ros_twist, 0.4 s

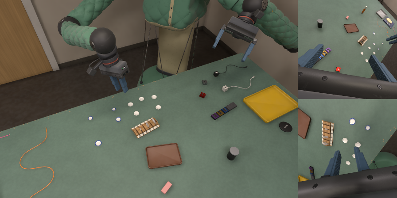R 833 94 147, 6 28 -96, -13 -95 -28, 32. L 579 442 266, 81 -14 -57, -1 -98 22, 110. Camera 1319 444 766, -59 -28 -76, -42 91 0

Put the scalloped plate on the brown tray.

right_twist: {linear: {x: 0.065, y: 0.174, z: -0.097}, angular: {x: -0.26, y: 0.40, z: -0.55}}
right_gripper: {position: 0.032}
left_twist: {linear: {x: 0.000, y: 0.000, z: 0.000}, angular: {x: 0.00, y: 0.00, z: 0.00}}
left_gripper: {position: 0.110}
